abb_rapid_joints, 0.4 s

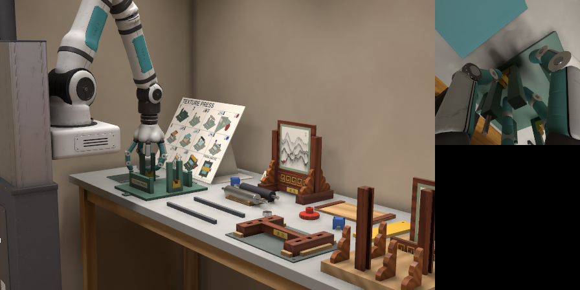R joints -22 20 137 9 22 99, 384 150 69, 0 6 -100, 9 -99 -6, 42, tips 0 -28 146, 60 -19 147, 17 23 147, -17 24 146, -59 -19 146. Torso joints 693. Base. Camera -562 -1677 494, 55 82 -17, 83 -56 0
MoveAbsJ [-22.2,20.0,137.2,9.1,21.9,98.8], vmax, fine, tool0;
g_MoveTo 41.5;
Set_thumb [0.0,-28.4,146.2];
Set_index [60.4,-19.3,146.6];
Set_middle [17.0,23.4,146.6];
Set_ring [-17.0,23.5,146.2];
Set_little [-59.4,-19.1,146.4];
Set_torso [692.7];
Set_base [0.0,0.0,0.0];

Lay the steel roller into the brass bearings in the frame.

MoveAbsJ [-20.6,7.8,137.3,5.8,34.0,96.9], vmax, fine, tool0;
Set_thumb [0.0,-28.9,146.1];
Set_index [60.2,-19.4,146.7];
Set_middle [17.2,23.6,146.1];
Set_ring [-16.8,23.5,146.2];
Set_little [-59.8,-19.1,146.3];
